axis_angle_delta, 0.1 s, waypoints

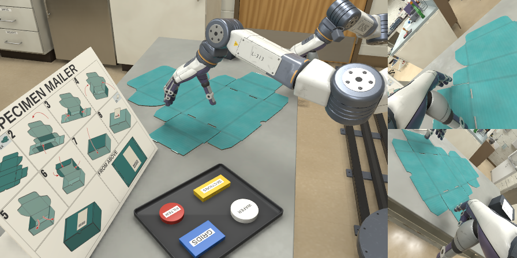R 536 77 841, -9 -4 -100, 94 32 -10, 72, tips 15 -12 123, 15 105 124, 6 44 75, -10 40 66, -21 39 60. L 735 400 858, -9 -3 -100, -96 -28 9, 96, tips 15 12 123, 21 -106 124, 4 -106 125, -13 -107 122, -28 -104 102. Base. Camera 255 1147 1374, 44 -69 -57, -84 -54 0

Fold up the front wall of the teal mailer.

right position: 0.1 -0.1 0.0; rotation: 0.66 -0.75 0.03 0.5; gripper: 7.2; thumb: 0.0 0.0 0.0; index: 0.0 0.0 0.1; middle: 0.0 0.0 0.0; ring: 0.0 0.0 0.0; little: 0.0 -0.1 0.0
left position: 2.1 3.6 -1.3; rotation: -0.02 0.06 1.00 2.7; thumb: 0.0 0.0 0.0
